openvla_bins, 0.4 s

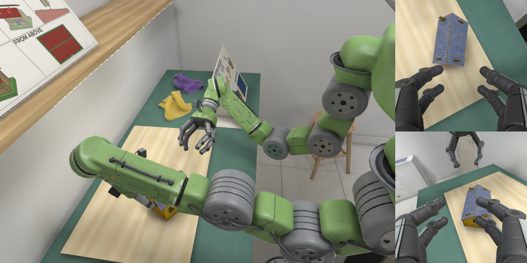R -18 52 908, -37 86 -35, -84 -15 52, 48, tips 18 -32 147, 18 32 147, -18 32 147, -18 -32 146. L -151 182 775, 30 51 81, 78 35 -51, 59, tips 18 38 147, 18 -37 147, -18 -38 147, -18 37 147. Base. Camera 816, -5 -78 -62

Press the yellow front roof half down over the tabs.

128 128 128 128 128 128 98 128 128 128 128 128 128 128 128 128 128 128 128 127 130 123 132 128 125 120 128 128 128 128 128 128 128 128 128 128 128 128 128 128 128
